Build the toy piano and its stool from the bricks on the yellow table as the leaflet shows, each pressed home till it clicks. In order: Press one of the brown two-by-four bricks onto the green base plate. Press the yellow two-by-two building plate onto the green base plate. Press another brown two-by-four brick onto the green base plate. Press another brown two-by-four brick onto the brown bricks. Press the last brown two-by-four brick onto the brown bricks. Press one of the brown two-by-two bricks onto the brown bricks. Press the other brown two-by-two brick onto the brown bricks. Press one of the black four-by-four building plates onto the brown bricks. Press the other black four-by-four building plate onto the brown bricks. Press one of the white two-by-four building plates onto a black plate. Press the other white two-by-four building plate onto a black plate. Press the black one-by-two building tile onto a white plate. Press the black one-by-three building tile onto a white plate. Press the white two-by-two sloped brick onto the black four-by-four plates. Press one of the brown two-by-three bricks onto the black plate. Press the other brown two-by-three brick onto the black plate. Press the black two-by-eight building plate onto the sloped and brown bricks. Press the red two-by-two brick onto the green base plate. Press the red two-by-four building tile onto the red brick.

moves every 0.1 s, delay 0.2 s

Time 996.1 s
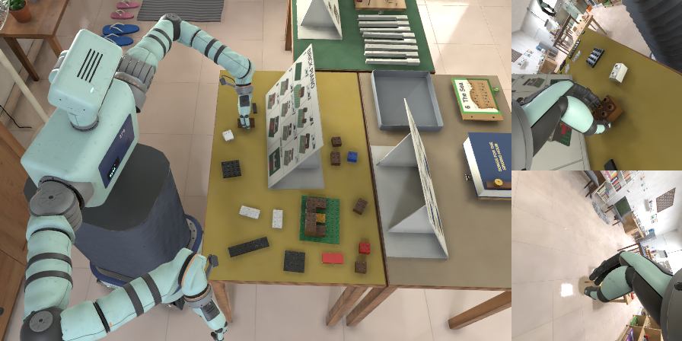C559 R474766300484598486565500424013t513527605i517552605m503552605e401707288 L490806489510599501492500600027t512481604i518441605m504440605e424745545

L510476484500492500500
L516468473500488500500
L520461465500484500500
L522457461500482499500
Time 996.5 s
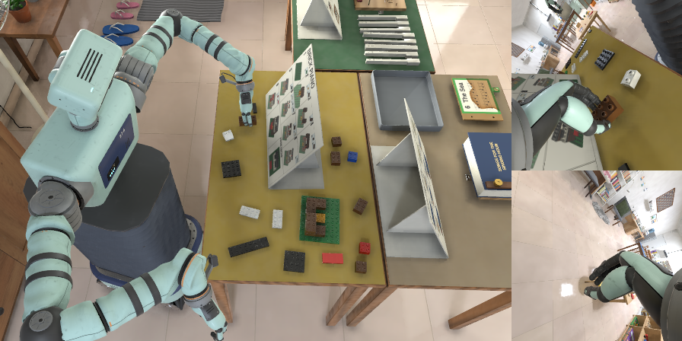C559 R474766300484598486565500424013t513527605i517552605m503552605e401707288 L493798485510599502486499599027t512481604i518441605m504440605e427740546

L523456460499482499500
L524456459499481499500
L524456459499481499500
L525457458499481499500
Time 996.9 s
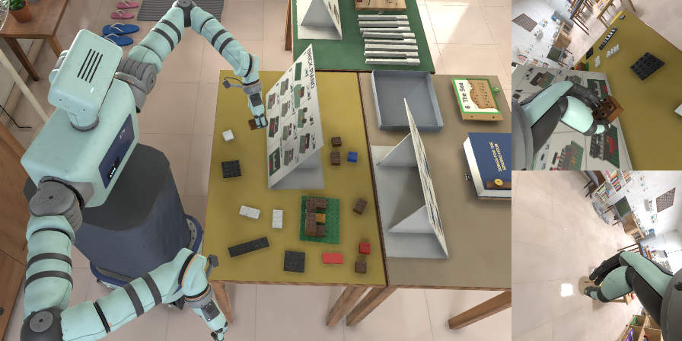C559 R474766300484598486565500424013t513527605i517552605m503552605e401707288 L503781469509599505461499592027t512481604i518441605m504440605e441726541

L525458457499480499500
L525458457499480499500
L525458457499480499500
L525459456500480499500
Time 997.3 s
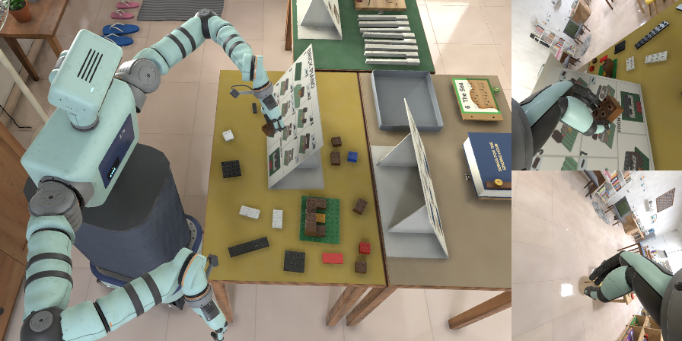C559 R474766300484598486565500424013t513527605i517552605m503552605e401707288 L515762451507599507435499576027t512481604i518441605m504440605e461730529

L526461455500480499500
L526462454500480499500
L526463454500479498500
L527465453500478498500
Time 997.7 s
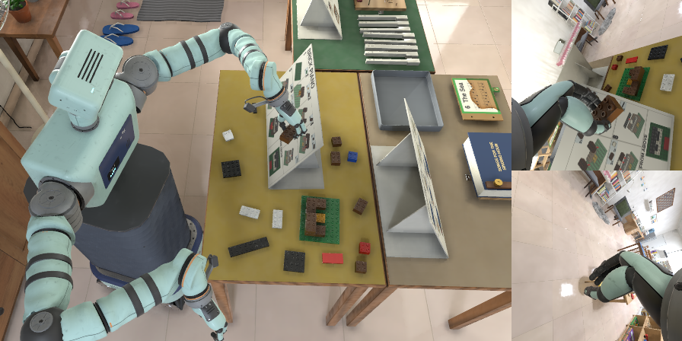C559 R474766300484598486565500424013t513527605i517552605m503552605e401707288 L527745432504600509415499552027t512481604i518441605m504440605e479724506

L526474455500479499500t502489498i499507499
L519507466500485499500
L511542480500491498500
L506560491500495498500
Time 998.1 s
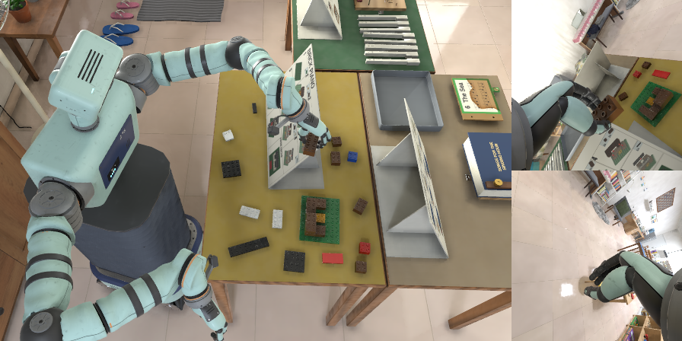C559 R474766300484598486565500424013t513527605i517552605m503552605e401707287 L539731411501600510402498522027t512481604i518441605m504440605e487712476

L504565496500497499500
L502570497500497499500
L501573496
L501565496499498500500
